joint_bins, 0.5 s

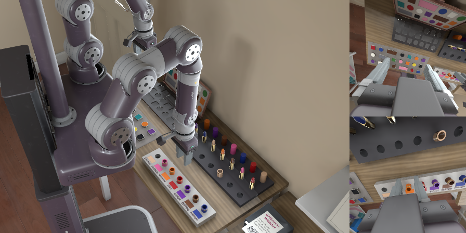R joints -19 37 33 114 -1 -4 5, 315 -98 82, -1 0 -100, 27 -96 0, 34. L joints 20 -1 30 127 0 24 0, 294 275 254, 1 0 -100, 35 -94 0, 94. Torso joints 807. Base. Camera -28 -1000 1260, 23 67 -71, 94 -33 -1

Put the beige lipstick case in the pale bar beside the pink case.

173 144 100 91 119 177 90 92 128 128 128 128 128 128 128 255 128 128 128 128
